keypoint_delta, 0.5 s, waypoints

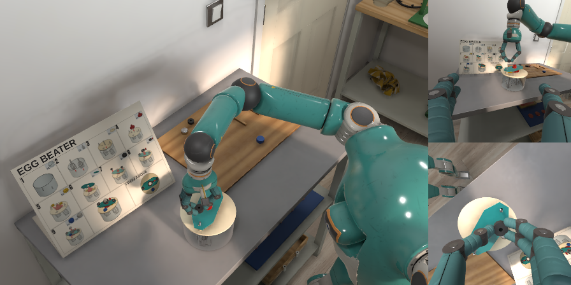R -39 990 717, -2 100 1, -97 -2 -26, 13, tips 0 -16 145, 12 15 146, -12 14 147. L 63 973 425, -49 7 87, 87 0 49, 126, tips 0 75 145, 12 -74 147, -12 -74 147. Base. Camera 1170, 0 72 70, 100 0 0

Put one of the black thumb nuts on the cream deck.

R501511482487499494512500500t500520491i500484494m500483493 L500500500 B500500500
